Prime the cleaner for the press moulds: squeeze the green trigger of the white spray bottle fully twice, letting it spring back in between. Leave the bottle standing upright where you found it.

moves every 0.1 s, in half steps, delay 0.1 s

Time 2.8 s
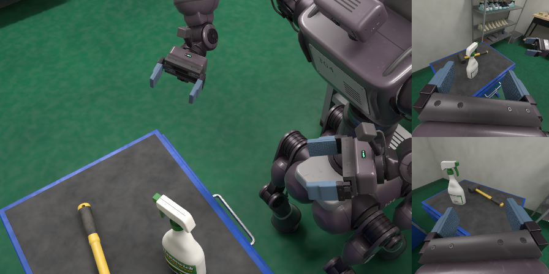C552 R469726460460513409409481537094e487656561 L539694378404525511514511598094e667694353

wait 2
Le498510496
hold
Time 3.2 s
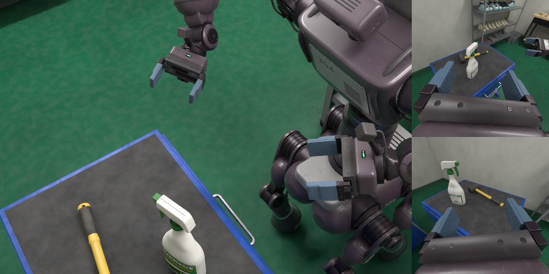C552 R469726460460513409409481537094e487656561 L539694378404525511514511598094e667694353

Le497522491
hold
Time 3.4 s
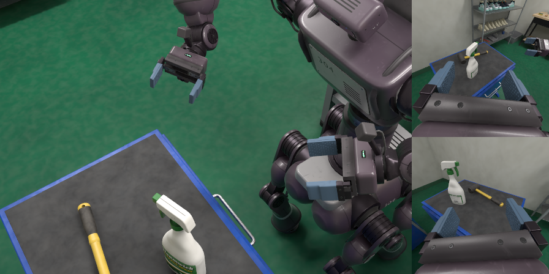C552 R469726460460513409409481537094e487657561 L539694378404525511514512598094e667695352

Le493518493
Le494522491
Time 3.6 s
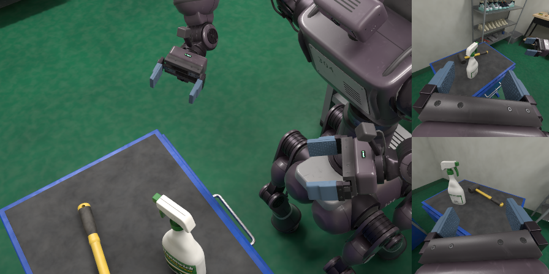C552 R469726460460513409409481537094e487656561 L539694378404525511514512598094e666697351

hold
Le494522491
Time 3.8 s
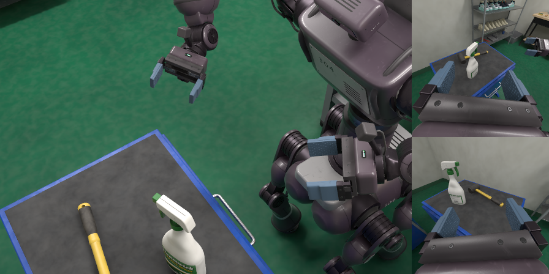C552 R469726460460513409409481537094e487656561 L539694378404525511514511598094e665699351

Le491522492
Le491528489
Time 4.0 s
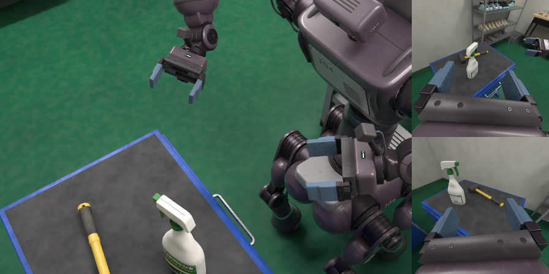C552 R469726460460512409409481537094e487656561 L539694379404525511514511598094e664702349

Le490526490
Le488528489
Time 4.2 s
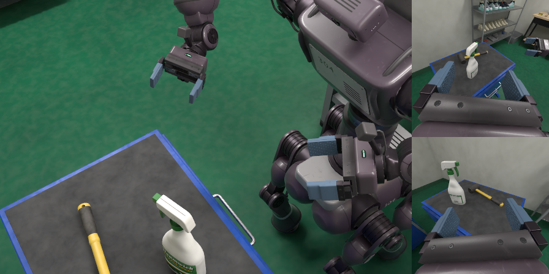C552 R469726460460513409409481537094e487656561 L539694378404525511514511598094e664704349

Le489530488
Le487534491
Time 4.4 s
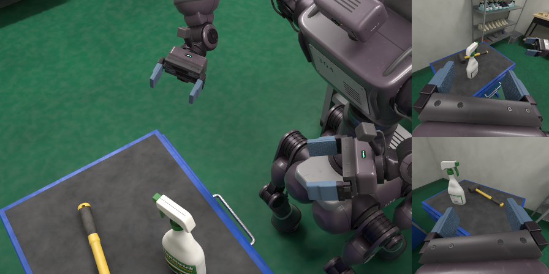C552 R469726460460513409409481537094e487656561 L539694379404525511514511598094e662708347

L501500498e485536490
Le483540489
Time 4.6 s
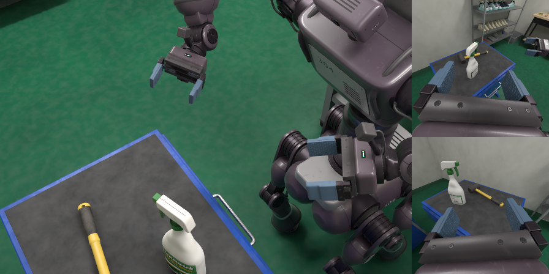C552 R469726460460513409409481537094e487656561 L539694379404525511514512598094e661710347

Le476542489
R498502496 L496502495500500500500e503500499
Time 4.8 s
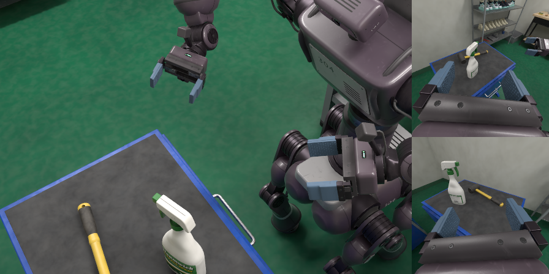C552 R469725461460512409409481537094e487656561 L540693380404525511515513598094e660713346

L495506489
hold
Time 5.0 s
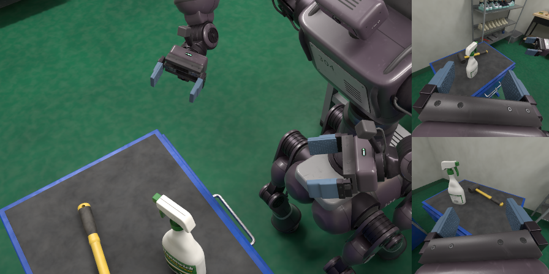C552 R469726461460513409409482537094e487656560 L539694379404525511514512598094e660713346

hold
R495502494
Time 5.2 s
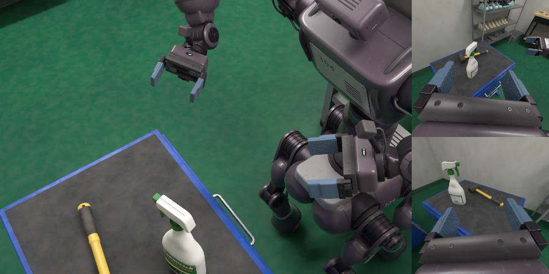C552 R469725461460512409409481537094e487656561 L539694379404526511514512598094e660713346

L496504492
Le502490504
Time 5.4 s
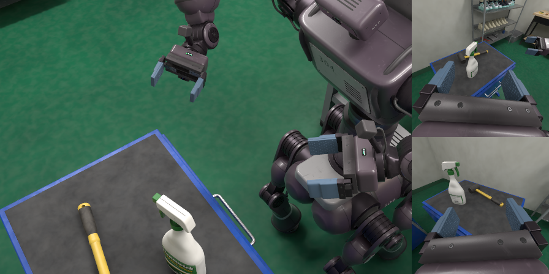C552 R469725461460512409409481537094e487656561 L539694379404526511514512598094e660713346

hold
Le508480506
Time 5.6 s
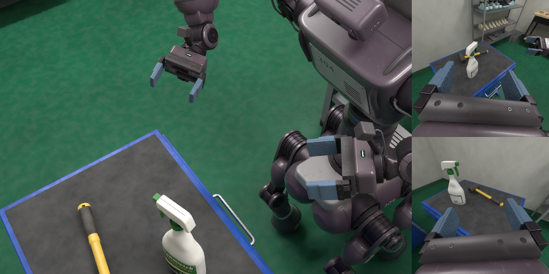C552 R468726460460513409409481537094e487657561 L538695378404526511514512598094e660712346

L503496502500500500500
hold
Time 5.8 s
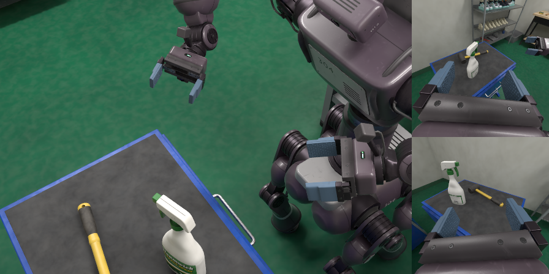C552 R469726460460512409409481537094e487657561 L539695378404525511514512598094e661711346

hold
hold
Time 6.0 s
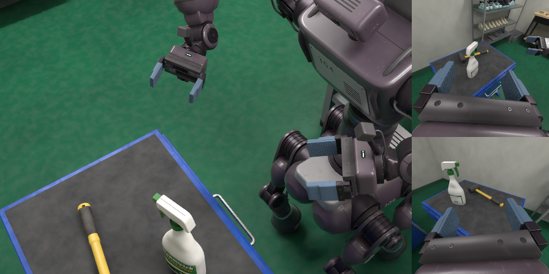C552 R469726460460512409409481537094e487656561 L539695379404526511514512598094e661710347

hold
E508498
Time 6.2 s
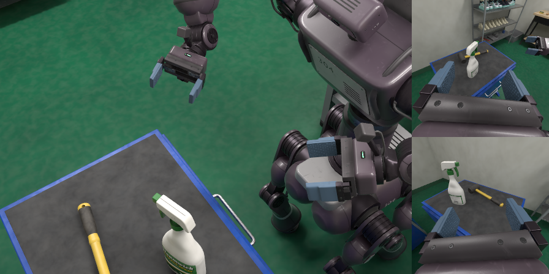C552 R469726460460512409409481537094e487656561 L539695378404526511514512598094e661710347

E529494
E560487
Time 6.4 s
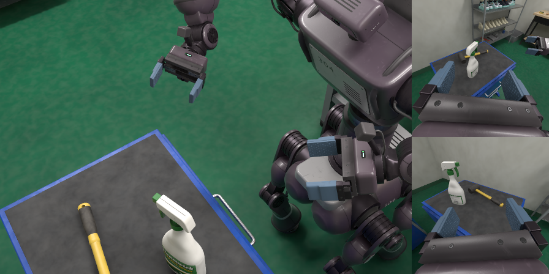C552 R469726460460512409409481537094e487656561 L539695379404526511514512598094e661710347

E594479
E625472
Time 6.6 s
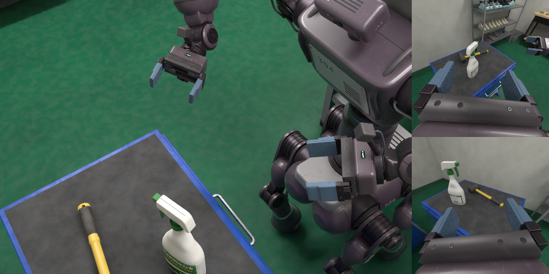C552 R469726460460512409409481537094e487656561 L539695379404526511514512598094e661710347

E647467
E658464
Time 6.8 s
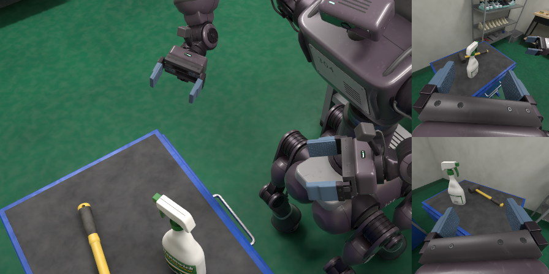C552 R469726460460512409409481537094e487656561 L539695379404526511514512598094e661710347

E658464
E646467
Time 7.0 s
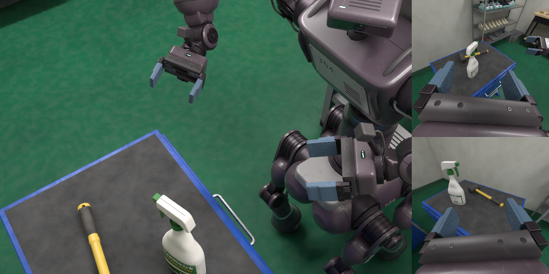C552 R469726460460512409409481537094e487656561 L539695378404526511514512598094e661710347

E625472
E594479
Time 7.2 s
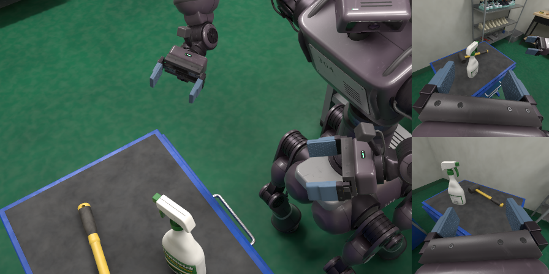C552 R469726460460512409409481537094e487656561 L539695378404526511514512598094e661710347

E557487
hold
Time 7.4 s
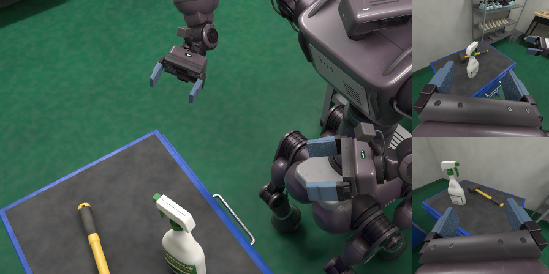C552 R469726460460512409409481537094e487656561 L539695378404526511514512598094e661710347

hold
hold
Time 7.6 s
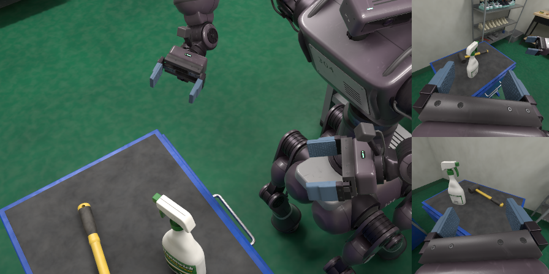C552 R469726460460512409409481537094e487656561 L539695378404526511514512598094e661710347

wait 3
R502498501 L500498500
R504484501499500502500e498510525 L503486503499500502500e498502499
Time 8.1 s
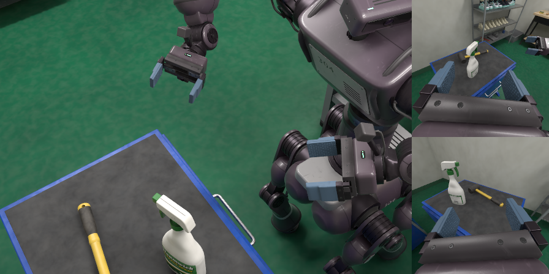C552 R469726460460512409409481537094e487656561 L539695378404526511514512598094e661710347

R505464504e501510542 L507466504e499490502
R504446506497500503500e510490539 L510448508497500503500e506464506
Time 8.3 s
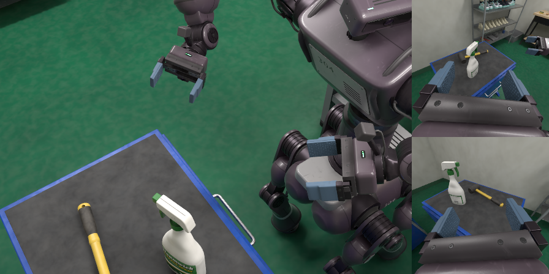C552 R469725460460512409409481537094e487657563 L539694378404525511514512598094e661710347

R504436506e520472528 L509438505e508446509
R502444501e522464518 L504446499e506444508
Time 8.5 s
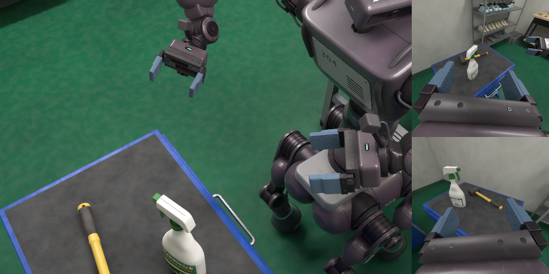C552 R469719461460511409410480538094e488656568 L540688379404524511514513598094e661707347

R497454497e518462508 L497454497e506446508
R498456499e517456499 L498456499e505444510
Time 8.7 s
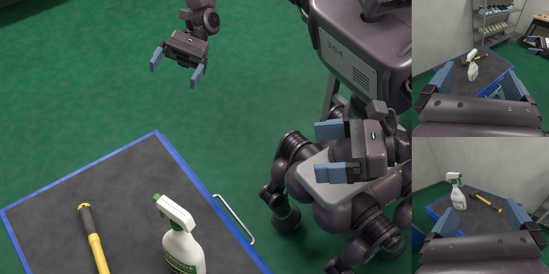C552 R470711461460510409410480538094e491651570 L540681379404524511514514598094e662699348

R502456501e518454495 L501456498e504452508
R501464498501500498500e515458494 L497462495503500499500e495468503
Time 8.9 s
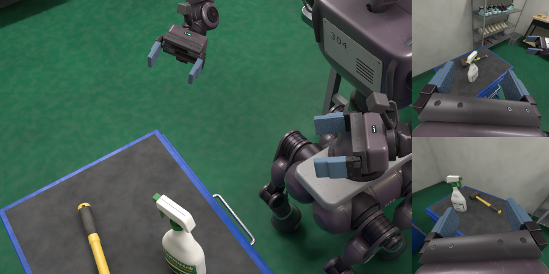C552 R470706461460510409410480538094e493646570 L540676380404524511514514598094e663693349

R497474497e510464495 L494472494e487488500
R493474496501500498500e508468494 L491474495e482500498
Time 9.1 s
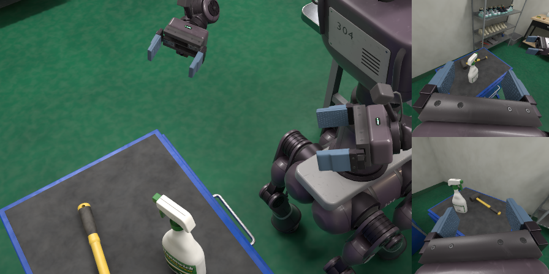C552 R470703461460511409409480538094e494642569 L540672379404524511514513598094e661692349

R496482499501500498500e504472493 L494482498501500498500e479510500
R498496499503500499500e498488493 L497494497e479518500
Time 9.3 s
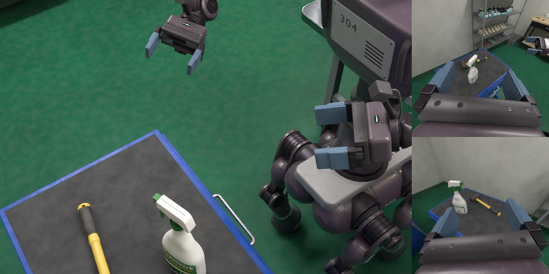C552 R469701460460511409409481538094e495641569 L539670379404525511515513598094e661692349

L497504497e487518500
L496506499501500498500
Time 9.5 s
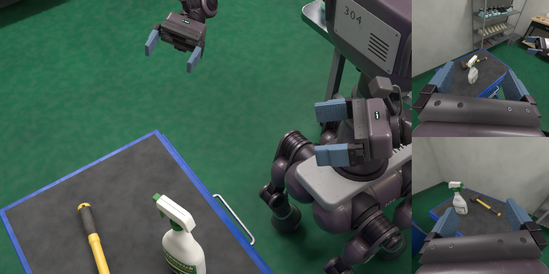C552 R469700460460512409409481537094e495639568 L539669379404525511515512598094e659693349

L500498500
R502496501
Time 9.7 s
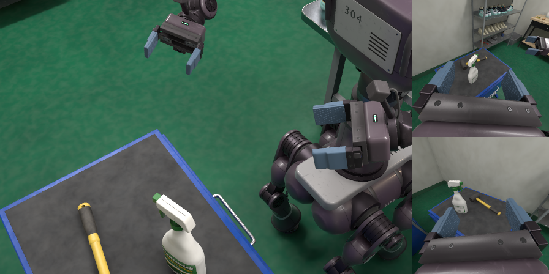C552 R469701460460513409409481537094e495639568 L538671378404526511515512598094e658695349

hold
E492502
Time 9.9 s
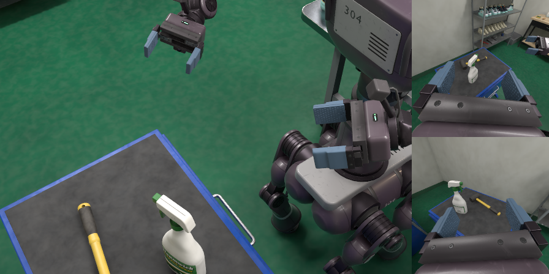C552 R469701460460512409409481537094e495639568 L539670379404526511515512598094e658695349

E471507
E439514
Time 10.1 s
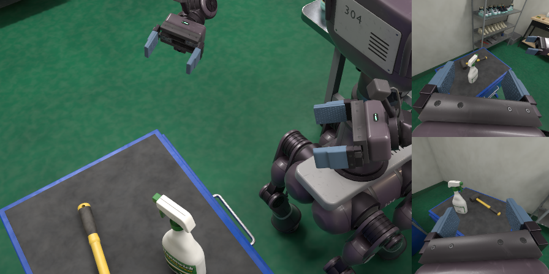C552 R469701460460512409409481537094e495639568 L539670378404526511515512598094e658695349

E404522
E374528
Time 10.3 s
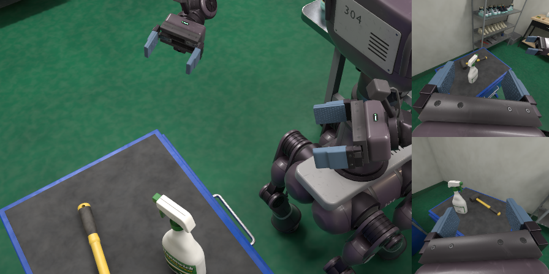C552 R469701460460512409409481537094e495639568 L539670378404526511515512598094e658695349

E352533
E342535
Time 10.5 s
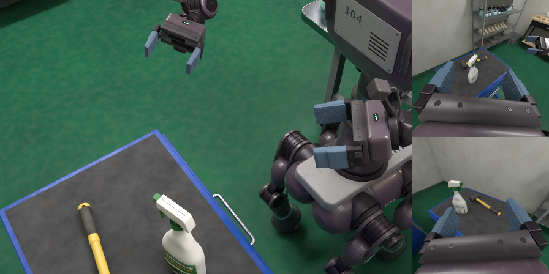C552 R469701460460512409409481537094e495639568 L539670378404526511515512598094e658695349

E344535
E358532
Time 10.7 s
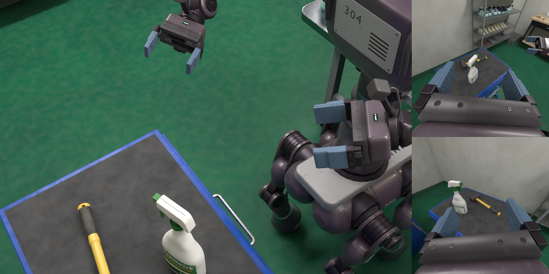C552 R469701460460512409409481537094e495639568 L539670378404526511515512598094e658695349

E383526
E416519
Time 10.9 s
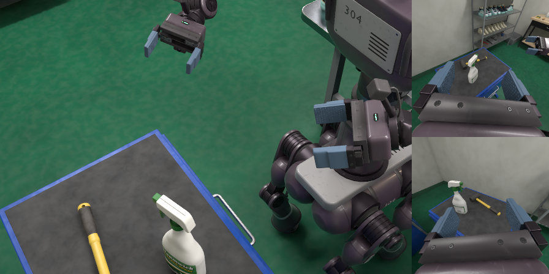C552 R469701460460512409409481537094e495639568 L539670378404526511515512598094e658695349

hold
hold
